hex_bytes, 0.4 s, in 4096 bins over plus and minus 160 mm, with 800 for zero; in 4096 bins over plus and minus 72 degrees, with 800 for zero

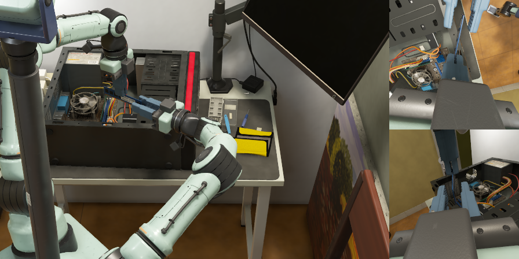R -146 1129 1356, -86 0 51, 51 0 86, 25. L -201 1105 1388, 4 100 -4, -51 -1 -86, 2. Camera 1411, 1 67 74, 100 -1 0

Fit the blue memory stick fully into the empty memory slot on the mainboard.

7FF8026AC800800800BAC6D17CC76E80580179DFF6
